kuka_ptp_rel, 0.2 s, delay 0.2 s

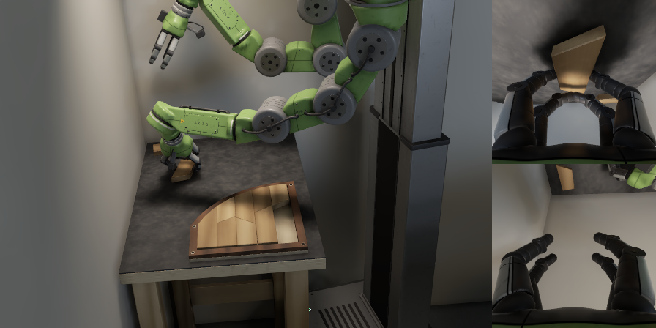R joints 19 -13 91 66 123 150 23, 534 -334 329, 51 -9 -85, 19 98 0, 60, tips 18 -38 147, 18 38 147, -18 38 147, -18 -38 147. L joints -30 30 26 38 66 -108 -138, 508 -201 32, -20 -49 -85, 93 -38 0, 42, tips 18 28 146, 18 -30 146, -18 -5 139, -18 4 139. Torso joints 741. Base. Camera 636 1415 910, -17 -86 -49, -97 23 -6

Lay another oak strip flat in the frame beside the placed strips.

R: PTP_REL {A1 -0.06, A2 -0.10, A3 0.13, A4 0.02, A5 -0.09, A6 0.06, A7 -0.03}
R: GRIP(60.7)
L: PTP_REL {A1 0.64, A2 -13.04, A3 10.26, A4 9.61, A5 -0.59, A6 -1.65, A7 12.13}
L: GRIP(27.3)
